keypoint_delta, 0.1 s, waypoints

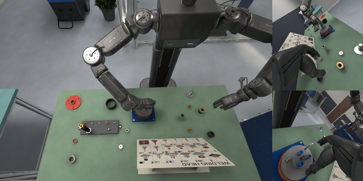R 45 810 311, 6 100 0, 93 -5 37, 81, tips 13 -10 103, 19 90 104, 5 90 105, -9 33 56, -18 33 50. L 461 735 286, 0 100 0, 96 0 28, 43, tips 13 -12 104, 20 -68 105, 5 -67 105, -9 -34 56, -18 -32 50. Base. Camera 936, -2 89 46, 100 2 0

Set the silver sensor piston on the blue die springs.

R500493500505500501497501498t500505501i500495500m500497500r500500500l500500499 L500500500504500501495500499t500499501m500500500r500500500l501500499 B500500500
